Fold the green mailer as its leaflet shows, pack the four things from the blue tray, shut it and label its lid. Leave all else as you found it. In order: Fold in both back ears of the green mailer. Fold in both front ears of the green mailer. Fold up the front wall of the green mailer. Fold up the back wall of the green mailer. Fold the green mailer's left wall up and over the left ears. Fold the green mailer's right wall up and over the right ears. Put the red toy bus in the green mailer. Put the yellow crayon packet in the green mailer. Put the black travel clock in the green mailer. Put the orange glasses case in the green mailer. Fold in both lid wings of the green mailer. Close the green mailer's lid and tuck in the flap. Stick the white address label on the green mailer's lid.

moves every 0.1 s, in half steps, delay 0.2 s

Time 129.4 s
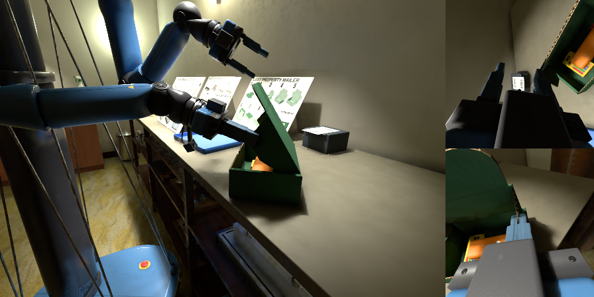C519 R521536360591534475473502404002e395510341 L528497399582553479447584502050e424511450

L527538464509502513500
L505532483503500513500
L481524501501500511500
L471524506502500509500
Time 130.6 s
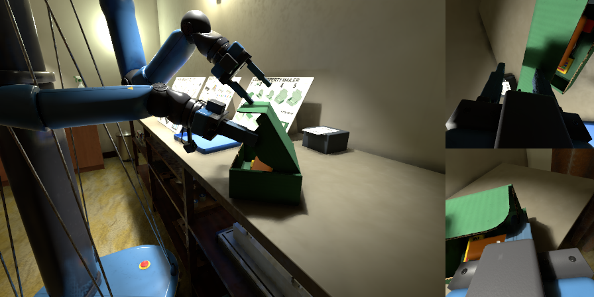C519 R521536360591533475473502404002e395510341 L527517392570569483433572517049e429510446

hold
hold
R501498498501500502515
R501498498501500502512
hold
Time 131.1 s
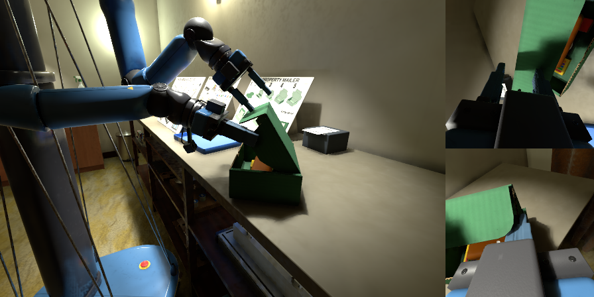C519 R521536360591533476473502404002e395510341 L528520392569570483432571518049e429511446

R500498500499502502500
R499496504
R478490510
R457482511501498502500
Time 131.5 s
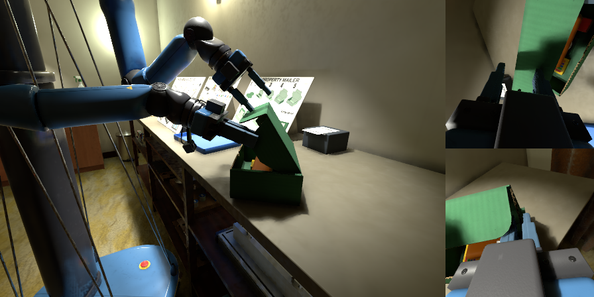C519 R520536360591534475473502404013e395510341 L528520392569570483432571518049e429510446

R459488490498486508500
R471500469494474515500
R480508459493470517500
R491506464494472513500
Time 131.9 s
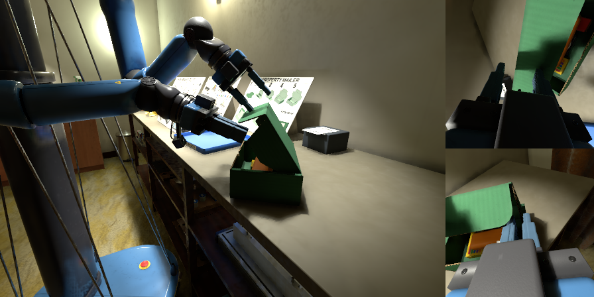C519 R513534359591537481480499402014e385508338 L527520392568571483431570518050e429511446

R500506471493476510500
R505508474492476512500
R511510476494474513500
R527512479493468517500
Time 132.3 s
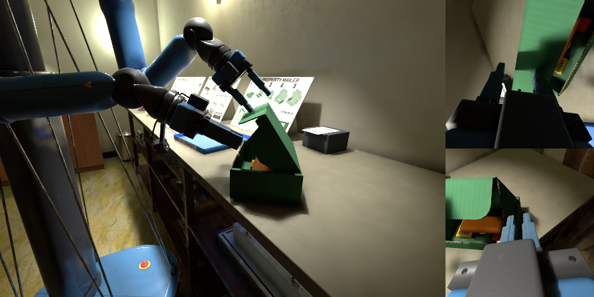C519 R511536352589546497500493400014e380507346 L527520392568571483431570518050e429511446

R540514482491462518500
R554514486490456520500
R562516486489452524500
R565516485487452523500
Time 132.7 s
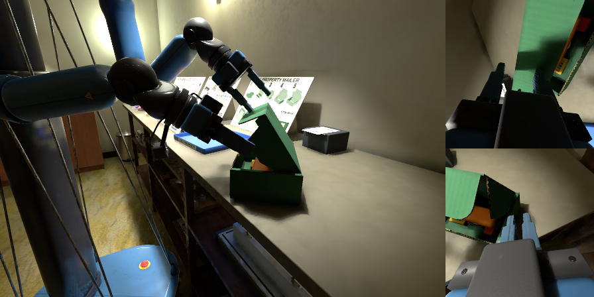C519 R516538347582555513522490403014e389509352 L527520392568571483431571518050e428511446

R565518485487452523500
R564518487489452526500
R564516487489452526500
R565518498487452525500
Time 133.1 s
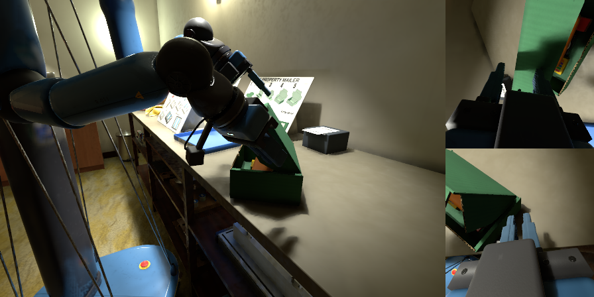C519 R532542344559572537561489422014e425511344 L527521392568571483431570518050e428511446

R563520512487454523500
R553522540490456522500
R543524568490462520500
R533526588491468516500
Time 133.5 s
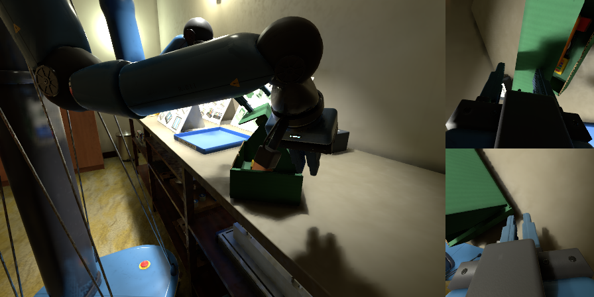C519 R544546344533582546584496446014e448504338 L527521392568571483431570518050e428511446

R527526595492472514500
R524524592492476512500
R523522581495480511500
R514518568495484509500 L500504500
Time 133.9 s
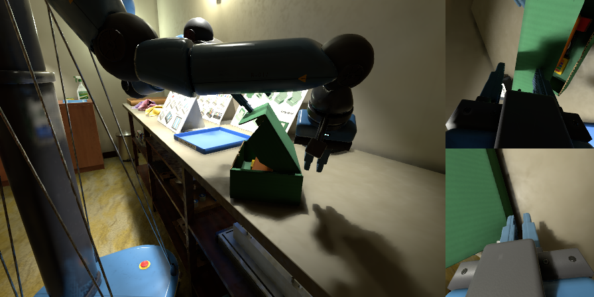C519 R553552361509588546595506470014e468492342 L527521392568571483431570518050e429511446

R497510539 L498516501499498502500
R485504515500498500500 L495528503500498506500
R487500501 L498534501503500511500
R496498499500500500500 L502538501504500516500
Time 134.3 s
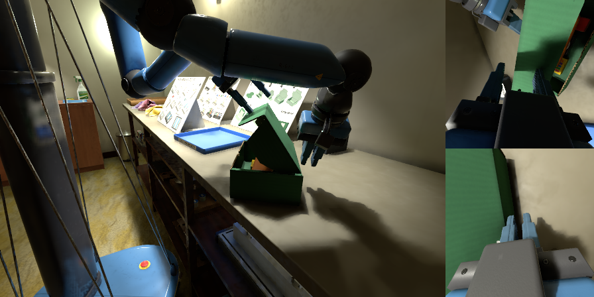C519 R555555376498590543598511481014e479482349 L527522392568572483431570517050e428511446

L506542500503500518500
R500502500 L506544500504500516500
L504544501504500516500
L499542502503500513500
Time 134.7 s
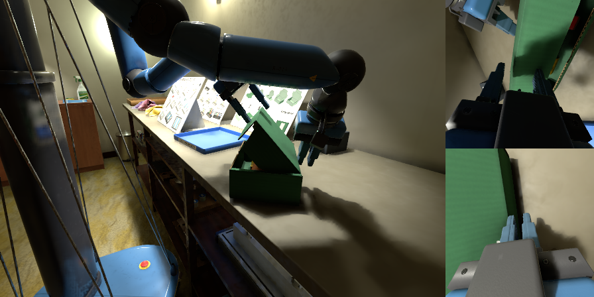C519 R554555376499590543598510481014e477484349 L526529392560579485423561519050e430510445

L495540503502500507500
L493538504501500502500
L489536503
L489534503499500502497
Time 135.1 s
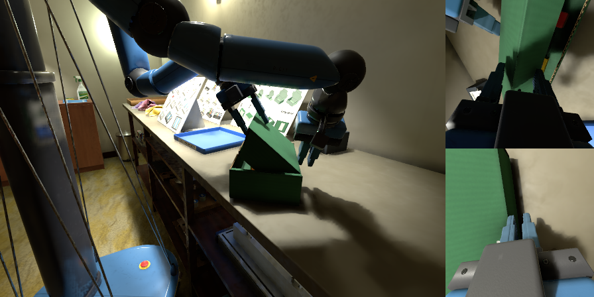C519 R554555376499590544598511481014e477484349 L526538392552585487418553521050e432510444

L489530503502500509508
L491526504504500514500
L498516501503500511500
L502506501
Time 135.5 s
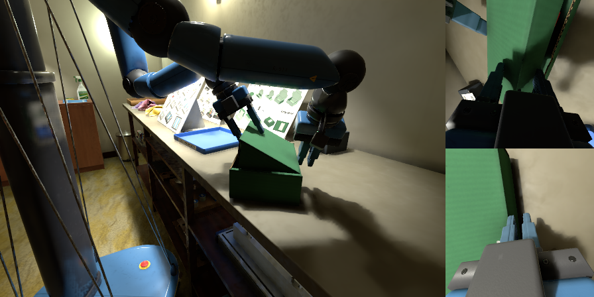C519 R554555376499590544598511481013e477484349 L523545393549586487417551521051e430510446

L502502501500500500514
hold
L502500501500500500486
hold
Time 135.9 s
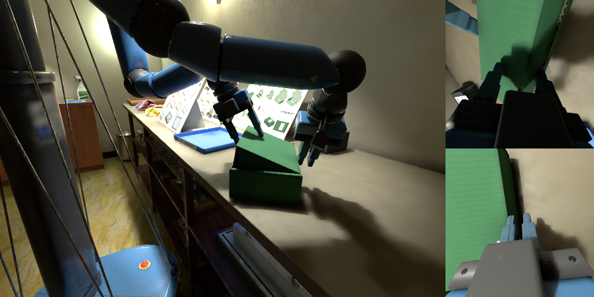C519 R554555376499590544598511481014e477484349 L522547393545588489414547521064e431510445

hold
L500498500
hold
L500502500501500504505
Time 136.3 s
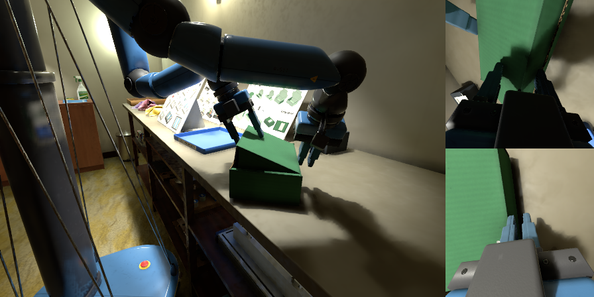C519 R554555376499590544598511481014e477484349 L522546393545588489414547521051e431510445

L496506501505500518500
L493512502508500529500
L494516500509500536500
L494516500509500536500
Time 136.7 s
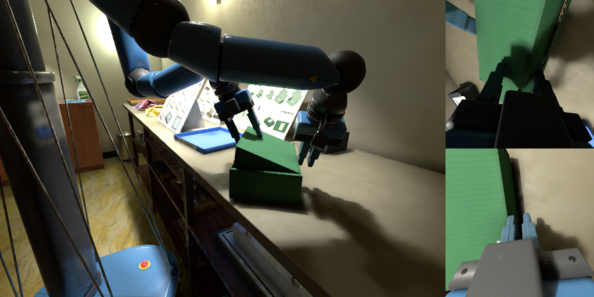C519 R554555376499590543598511481014e477484349 L521547394538592491411539522056e436509442

L493516502509500536500
L495518503509500534500
L496518501507500527500
L498518501505500520500
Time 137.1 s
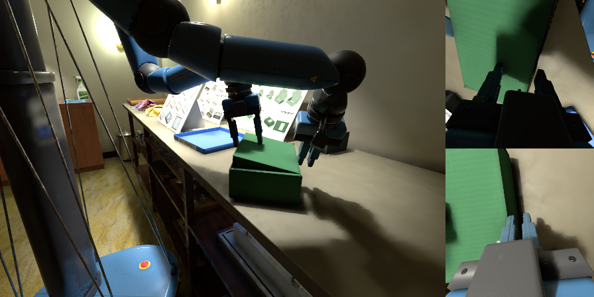C519 R554555376499590544598511481014e477484349 L520550394516599496404516524056e444505438

L499518502
R501494496 L499514502501500504500
R502476484 L500498500
R499462473496500499500 L500488500
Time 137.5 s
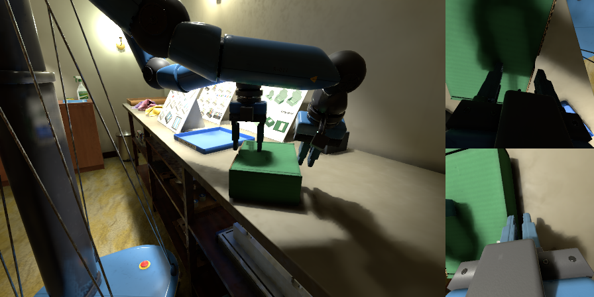C519 R554555376498590544598511481014e477484349 L520554394501600500403501524055e451502435

R487466465488502497500 L500480500
R473476463481502495500 L500476500
R465480463477502493500 L498476499
R460482464477504493500 L498476499
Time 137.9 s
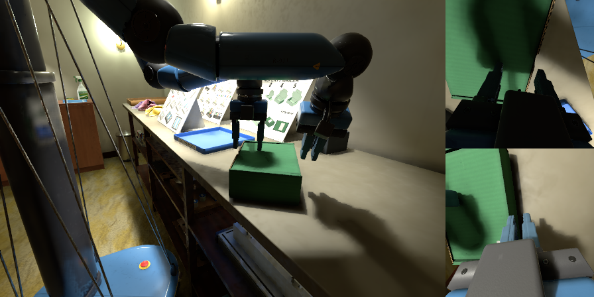C519 R553549371500592540598509480014e473488348 L520552394500600500403500524056e451502434

R461484462476504495500 L500478500
R463484462474504495500 L500478500
R465484463475504493500 L500478500
R468486466479502494500 L500482500
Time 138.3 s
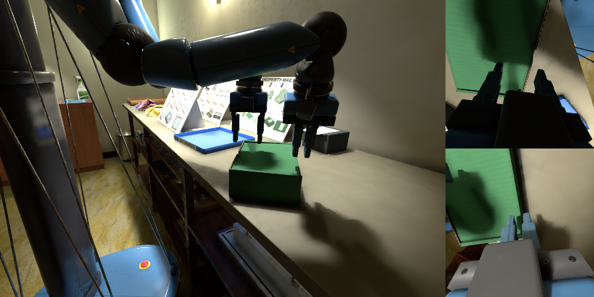C519 R545545362505597523597500477014e462496348 L520547394500600500403500524056e452501434

R481492480 L500488500
R495498495496500501500 L500496500
hold
R501500502
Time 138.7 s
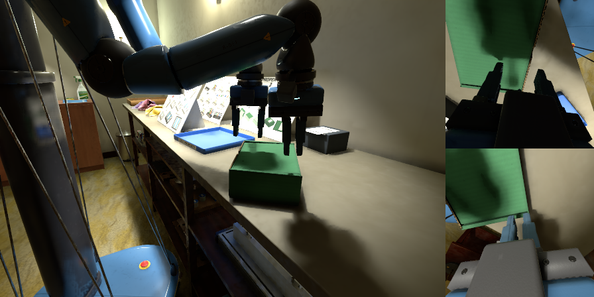C519 R539542356510599509597493475014e455501349 L520543394500600500403500524056e453501434

hold
R498498499500500500486 L500500500500500500470
R498498499 L518498511501490490500
L544494529505476474500
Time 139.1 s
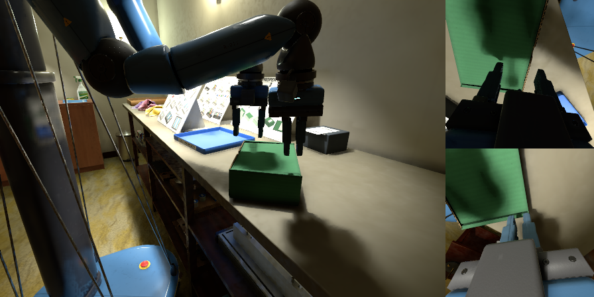C519 R539542356509599508597493475014e455501349 L520543394500600500403500524056e453501434

L559494540505468466500
L563492543504466464500
L564492547505468462500
L563492549505470462500
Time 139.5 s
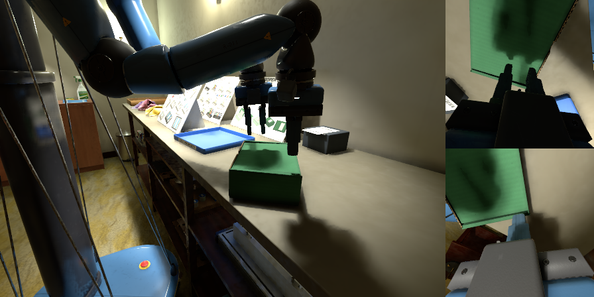C519 R539542356509599508597493475000e455501349 L530542400518598504402518507026e451502436

L562494551505470460500
L564498553507470460500
L567504556508474459500
L572510562508476457500
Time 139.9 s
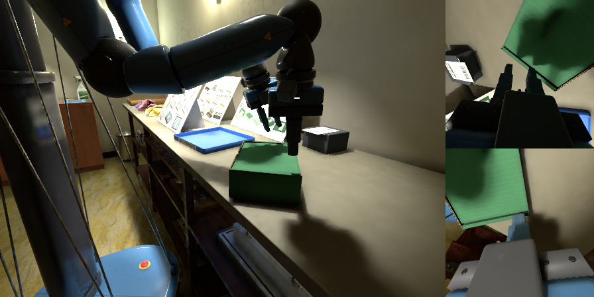C519 R539542356509599508597493475000e455501349 L544541411544589515412546485026e449504439

L578518570511478455500
L583522575513482456500
L585528580512488458500
L584534584511494460500
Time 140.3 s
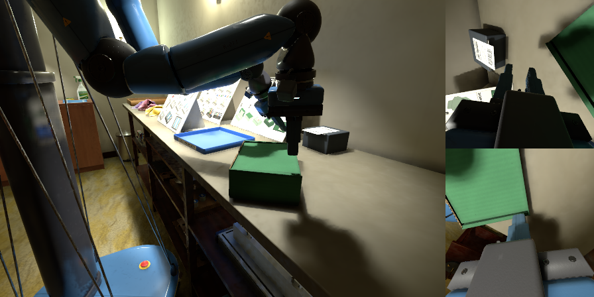C519 R539542356509599508597493475000e455501349 L561544425565570530435572476026e450504441

L558526560508500473500
L523512523
hold
L498498499
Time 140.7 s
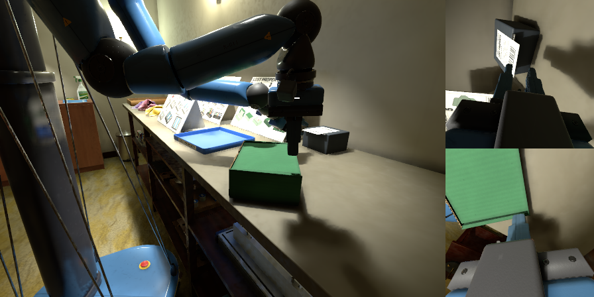C519 R539542356509599508597493475000e455501349 L575549439578551537454586478026e455501442

hold
hold
L514508508
L529516514
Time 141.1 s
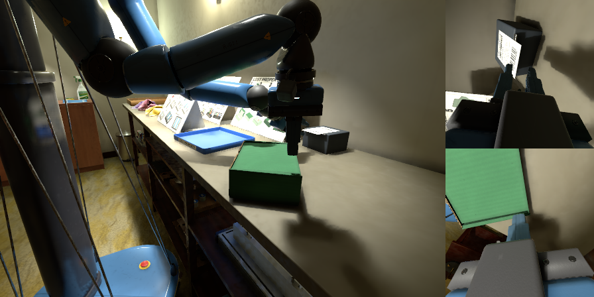C519 R539542356509599508597493475000e455501349 L575549439578550536454586479026e456501443

L535514516
L530510513
L526502511
L520496510
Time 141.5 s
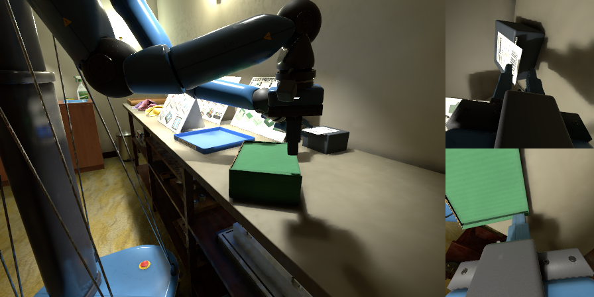C519 R539542356509599508597493475000e455501349 L581552442578550537454586479026e462498442

L516488509
L510486507
L505490504
hold
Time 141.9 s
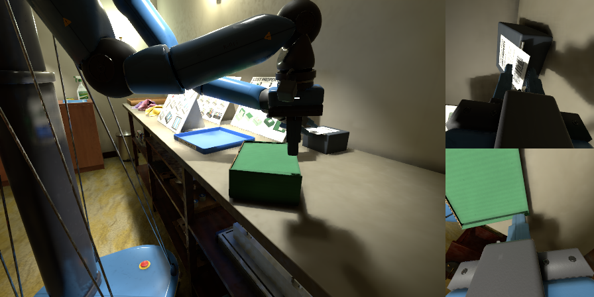C519 R539542356509599508597493475000e455501349 L586551444578550536454586479026e467494442

hold
L500498500501502498474
hold
L498500499500500500500
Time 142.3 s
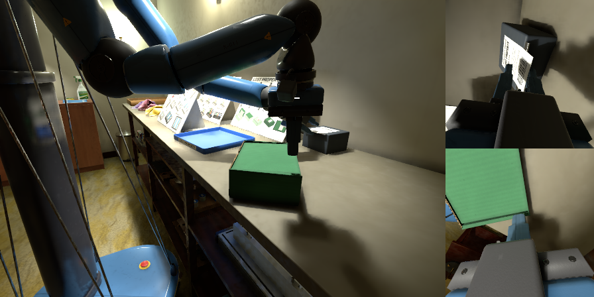C519 R539542356509599508597493475000e455501349 L586550444578551536454586479026e467494442

hold
hold
hold
L496496499
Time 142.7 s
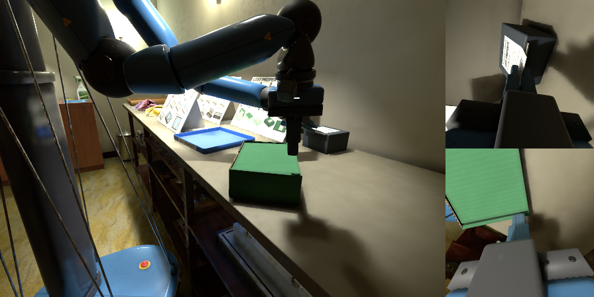C519 R539542356509599508597493475000e455501349 L586550444579550536455587479001e467495442

L495480496
L491458495
L491434495
L491422495
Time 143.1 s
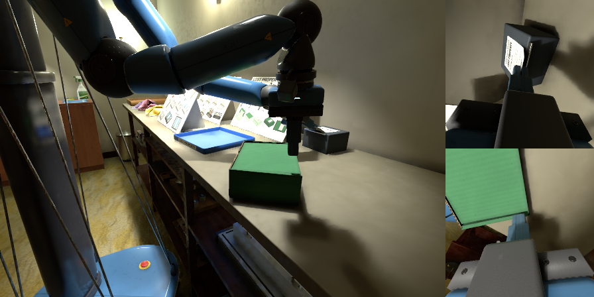C519 R539542356509599508597493475000e455501349 L586547444579550536455587479000e464497443

L490422491
L478432469499506496500
L453442433496516491500
L430452409495522488500
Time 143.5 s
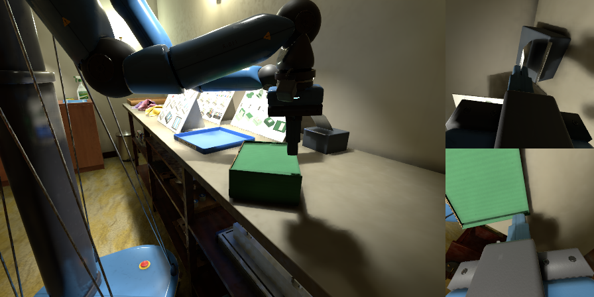C519 R539542356509599508597493475000e455501349 L584532443579550536454587479000e461499443

L417456404494522490500
L413464405496524493500
L411478404497528495500
L413496405501530498500
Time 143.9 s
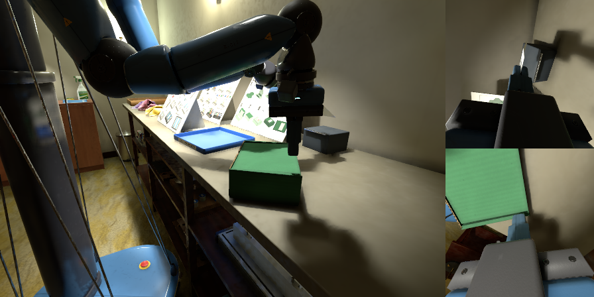C519 R539542356509599508597493475000e455501349 L570521425586546522458589482000e446506443

L413510403502532501500
L413522403503532503500
L413534403507532506500
L414542407509534507500
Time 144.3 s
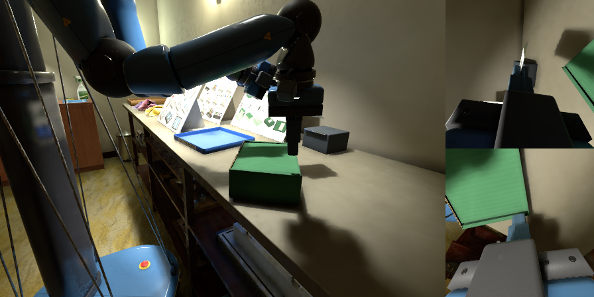C519 R539542356509599508597493475000e455501349 L548520402589545500456589493000e429510446

L413548411509536507500
L432542431507528506500
L468522468
hold
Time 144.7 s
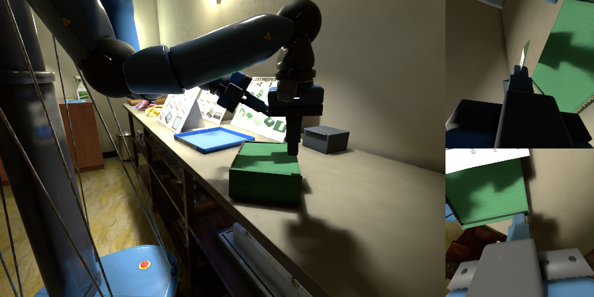C519 R539542356509599508597493475000e455501349 L531527385586549483452587508000e423511448

hold
hold
R501506519 L504522499
R504510537 L505540497
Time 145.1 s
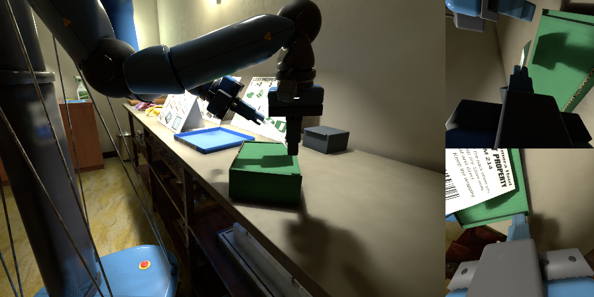C519 R539542356509599508597493475000e455501349 L527530381584550480451587512000e422512449

R506512543 L493542502
R504512543 L480538505
R504512543 L475540507
R504510543 L476540506
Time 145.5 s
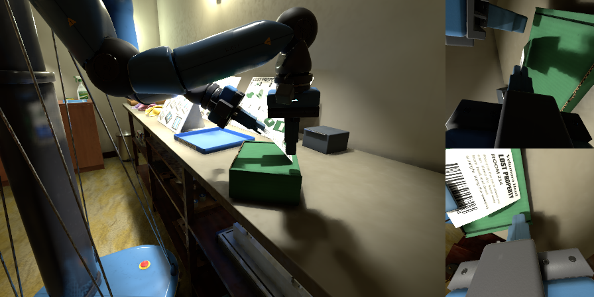C519 R540544362509599508597493475000e456500352 L527537380584550480451586512000e422512449

R503510542 L480544505
R505512541 L484542504
R505524533 L491526502
R506534524
